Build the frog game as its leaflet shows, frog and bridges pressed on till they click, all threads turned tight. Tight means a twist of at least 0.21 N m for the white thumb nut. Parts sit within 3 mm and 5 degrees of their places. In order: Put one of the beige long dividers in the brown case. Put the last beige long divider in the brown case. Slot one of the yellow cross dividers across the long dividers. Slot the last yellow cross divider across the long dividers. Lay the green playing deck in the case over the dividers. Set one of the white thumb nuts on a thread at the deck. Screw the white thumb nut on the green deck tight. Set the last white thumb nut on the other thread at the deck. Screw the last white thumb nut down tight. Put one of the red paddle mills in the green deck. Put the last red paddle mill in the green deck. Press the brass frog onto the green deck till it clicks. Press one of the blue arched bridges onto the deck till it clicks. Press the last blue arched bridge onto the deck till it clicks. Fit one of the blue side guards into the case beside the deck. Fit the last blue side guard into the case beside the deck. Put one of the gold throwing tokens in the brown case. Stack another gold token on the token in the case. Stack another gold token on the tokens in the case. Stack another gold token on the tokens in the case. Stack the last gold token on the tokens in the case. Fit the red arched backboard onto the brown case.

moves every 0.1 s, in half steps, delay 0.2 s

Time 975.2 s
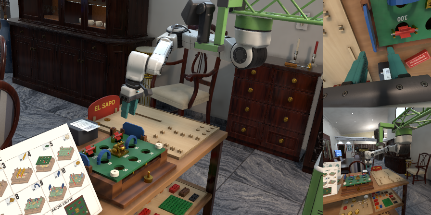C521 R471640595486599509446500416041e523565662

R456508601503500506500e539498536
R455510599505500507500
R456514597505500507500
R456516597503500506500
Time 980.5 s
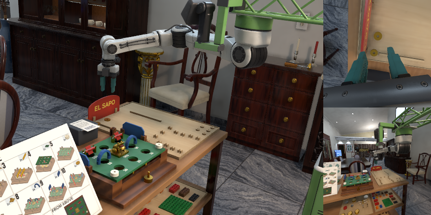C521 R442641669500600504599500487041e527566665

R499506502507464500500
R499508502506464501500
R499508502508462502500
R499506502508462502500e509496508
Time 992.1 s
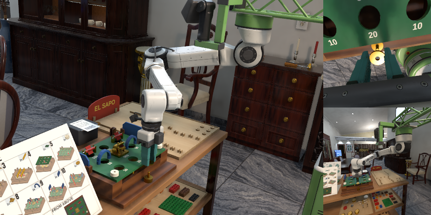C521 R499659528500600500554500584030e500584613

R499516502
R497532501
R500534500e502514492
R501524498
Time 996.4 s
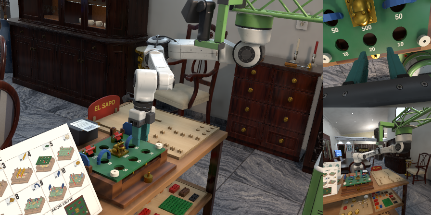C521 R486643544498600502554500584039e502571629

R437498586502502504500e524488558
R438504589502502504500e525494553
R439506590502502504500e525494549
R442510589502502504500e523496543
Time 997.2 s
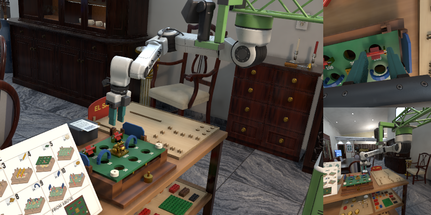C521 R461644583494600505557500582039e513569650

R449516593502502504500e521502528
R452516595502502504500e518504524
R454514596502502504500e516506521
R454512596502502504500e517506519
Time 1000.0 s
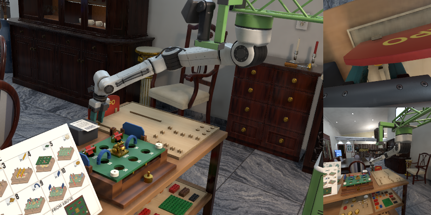C521 R431679654486598511560500580039e519590652

hold
hold
hold
hold
hold
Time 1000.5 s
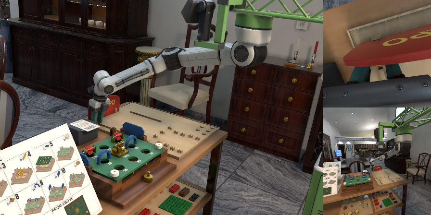C521 R431679654486598511560500580030e519590652

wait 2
R501472498
R501444494
R506426481e507450527
R513422461e512444528
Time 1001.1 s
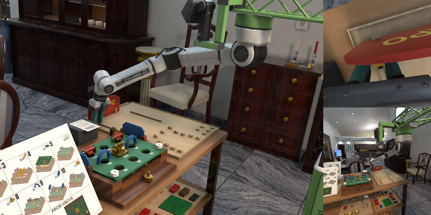C521 R430675654486598511560500580030e520587655

R522426441e508450523
R528438424498498499500e504458516
R534454413
R536460410
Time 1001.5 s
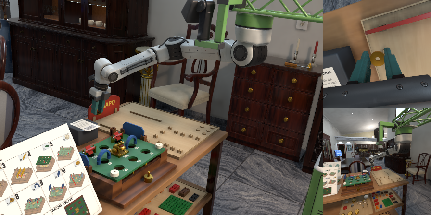C521 R434659644486598511560500580030e522576660

R538466406501498498500
R539472405
R543476405498498499500e490484490
R544478408498498499500e487482486
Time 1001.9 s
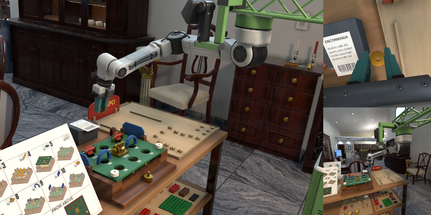C521 R441651624486598511559499581030e521572660

R544480408e482486478
R547484407500498500500e478494474
R548486408e477496471
R550486409e475494467
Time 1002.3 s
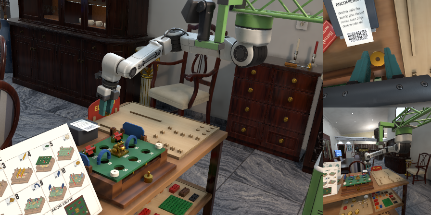C521 R450646604486598510558500581030e518569656

R550484409500498500500
R554488411
R555486412499498497500
R557492413499498497500
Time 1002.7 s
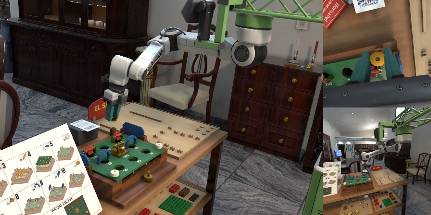C521 R460643584485598511557500582030e512568648

R557494413500498500500e473500450
R559494414500498500500e471496442
R560498415500498500500
R562502416
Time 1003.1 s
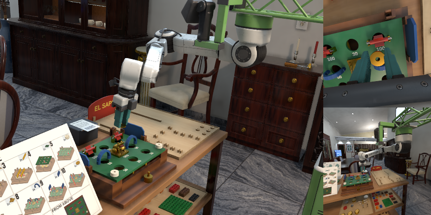C521 R472641565485598510556500583030e506568637

R564506417500498500500
R563514419
R563526423500498500500e484522428
R560538428498498499500e488524429
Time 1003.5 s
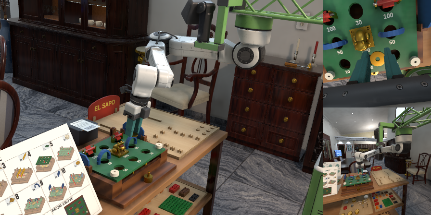C521 R485642546485598510555500584030e500572623

R551550439498498499500e494536434
R539560456
R522554473
R510542490
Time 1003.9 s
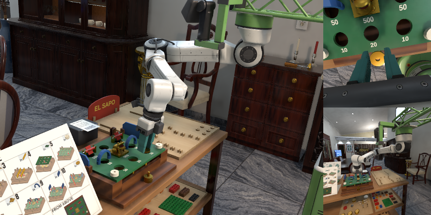C521 R496652531486598510554499584030e498580609

R504524498
hold
hold
hold
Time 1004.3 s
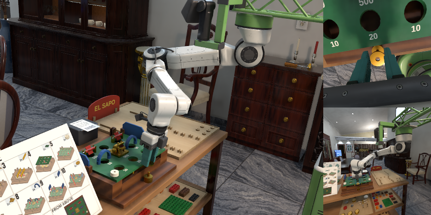C521 R498660529486599509554500584030e499584607

R500512500
R498526499
R500528500
R500522500
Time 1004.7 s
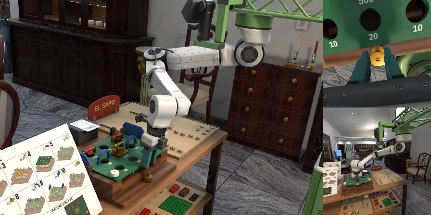C521 R498662529486599509554500584030e499586607

hold
hold
hold
R502500501
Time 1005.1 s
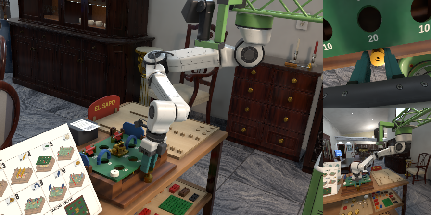C521 R498665529486599509554500584030e500587606

R502504501
R500508500
R500510500
R500510500
R500510500
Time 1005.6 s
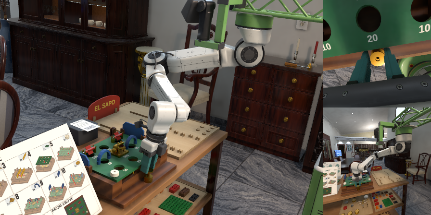C521 R498667529486599509554500584030e500588606

R500512500
R500512500
R500510500
R500510500
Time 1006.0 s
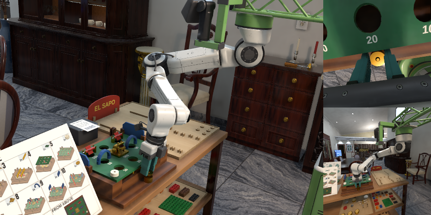C521 R498669529486599509554500584030e500590606

R502510501
Re499496495
R500500500e500500500
hold
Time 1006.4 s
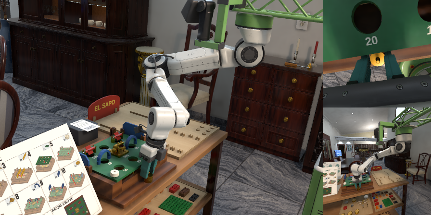C521 R498671529486599509554500584029e500590606

hold
hold
hold
hold
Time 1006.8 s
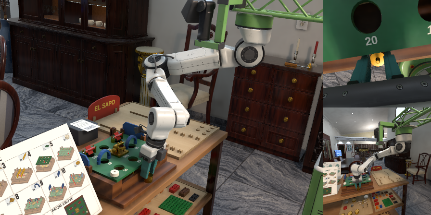C521 R498671529486599509554500584028e501591606

R500500500500500500510
hold
hold
hold
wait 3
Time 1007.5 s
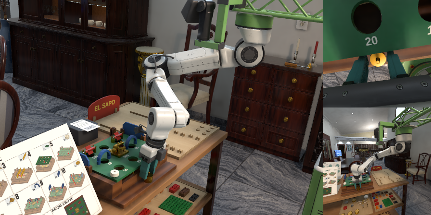C521 R498671529486599509554500584038e501591606

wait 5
R501472498
R500442500
R499420506500502500500
R496412516501504498485
R483418538501512498500e495448541
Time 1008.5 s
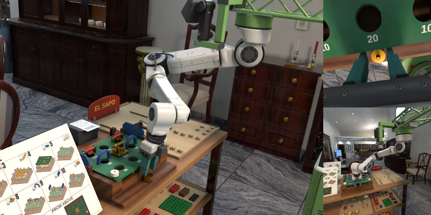C521 R498663529486599509554500584038e499586608

R473432563501520498500
R465450581499524497500
R462464591499526497500
R460476594498528499500
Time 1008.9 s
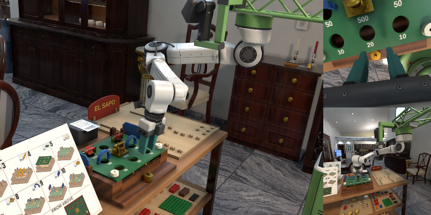C521 R494647539488599511563500578030e500577621

R459484596497530498500e531484587
R458490598498530496500
R458492598499530497500
R458496598498530499500
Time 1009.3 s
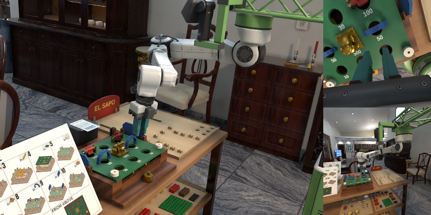C521 R486642560491599511578500563023e508573640

R456500597498530499500
R459502596498530499500e541496561
R459502596498530499500e542494556
R458502598497528498500e539500548
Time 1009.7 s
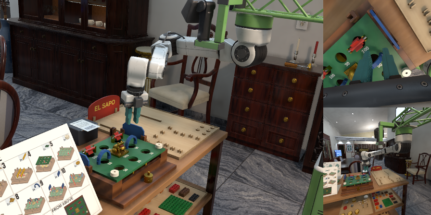C521 R477642581495599510590500544023e517573654

R457502595496528500500e538502542
R459502596497530501500e533502535
R459502596498530499500e532500532
R456504597497530501500e526504524
